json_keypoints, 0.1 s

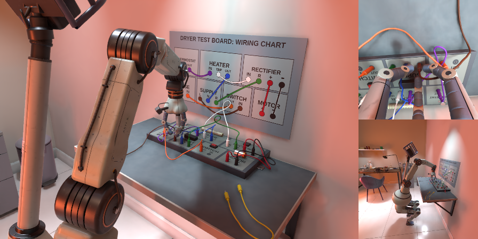R 474 168 69, 0 -1 -100, 56 83 0, 21, tips 0 -18 146, 16 9 147, -16 10 147. Base. Camera -260 -480 505, 71 61 -36, 65 -76 1
{"arm": {"points": [474.2, 168.7, 189.5, 462.8, 150.7, 69.6, 486.1, 185.0, 69.4], "thumb": [0.0, -18.4, 146.5], "index": [16.1, 9.3, 146.7], "middle": [-16.3, 9.9, 146.5]}, "base": [0.0, 0.0, 0.000]}

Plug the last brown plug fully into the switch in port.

{"arm": {"points": [474.2, 168.7, 191.5, 462.9, 150.9, 71.6, 485.9, 184.8, 71.4], "thumb": [0.0, -18.3, 146.5], "index": [16.8, 9.7, 146.9], "middle": [-15.7, 9.9, 146.5]}}
